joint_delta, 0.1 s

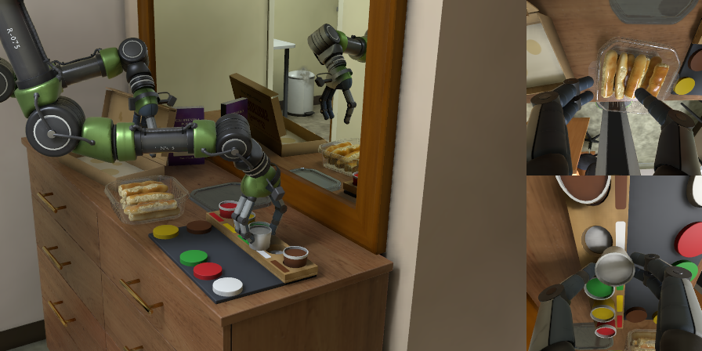R joints 32 10 82 21 -57 146, 529 -466 966, 0 0 -100, -100 8 0, 45, tips 0 -31 145, 12 30 147, -12 30 146. L joints -22 14 90 41 -93 107, 505 -33 1052, -1 -4 -100, -19 -98 4, 58, tips 0 38 146, 12 -37 146, -12 -37 147. Torso joints 840. Base. Camera -336 -1530 1588, 60 73 -34, 78 -63 2

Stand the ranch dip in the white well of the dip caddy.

R500500503499498501483t500509498i500494499m500494499 L500500500500500500501t500501500m500499500 B500500500
